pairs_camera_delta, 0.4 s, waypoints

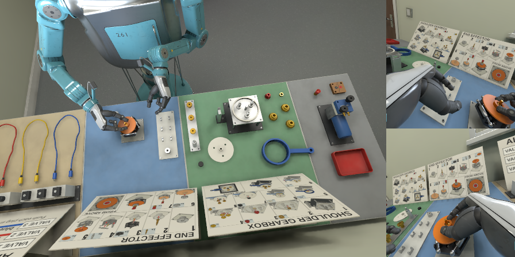R -288 -20 891, 87 17 47, 1 94 -35, 9, tips 16 31 125, 15 64 126, 6 45 64. L -169 -87 901, -51 78 36, -75 -61 25, 18, tips 15 -24 124, 15 -71 126, 6 -44 74. Base. Camera 1734, -5 -33 -94

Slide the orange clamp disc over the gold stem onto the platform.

R: position x=+0 y=+4 z=+11 rotation rx=-0.1 ry=+0.1 rz=+0.0 grip=-9 thumb thumb_x=+1 thumb_y=+3 thumb_z=+0 index index_x=+1 index_y=-4 index_z=+0 middle middle_x=+0 middle_y=+0 middle_z=+0 | L: position x=+0 y=+0 z=+0 rotation rx=+0.0 ry=+0.1 rz=+0.1 grip=+1 thumb thumb_x=+0 thumb_y=+0 thumb_z=+0 index index_x=+0 index_y=+0 index_z=+0 middle middle_x=+0 middle_y=+0 middle_z=+0 | base forward=+0 left=+0 turn_left=+0.0
